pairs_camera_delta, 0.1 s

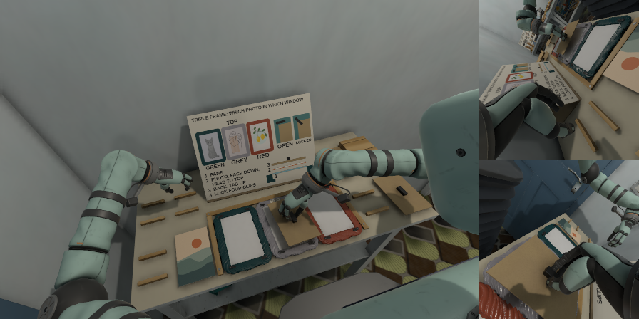R 157 170 664, 4 75 67, -96 21 -18, 10, tips 13 25 104, 18 47 106, 3 49 105. L -191 92 693, -1 50 87, -96 23 -14, 34, tips 13 -16 104, 18 -63 105, 3 -63 105. Base. Camera 659, -7 -70 -71

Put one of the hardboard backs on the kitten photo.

R: position x=-54 y=+12 z=-6 rotation rx=-0.6 ry=-0.6 rz=+1.4 grip=-10 thumb thumb_x=+1 thumb_y=+9 thumb_z=-3 index index_x=-1 index_y=-7 index_z=-2 middle middle_x=+0 middle_y=-2 middle_z=-1 | L: position x=+0 y=+0 z=+0 grip=-1 thumb thumb_x=+0 thumb_y=+0 thumb_z=+0 index index_x=+0 index_y=+1 index_z=+0 middle middle_x=+0 middle_y=+1 middle_z=+0 | base forward=+0 left=+0 turn_left=+0.0
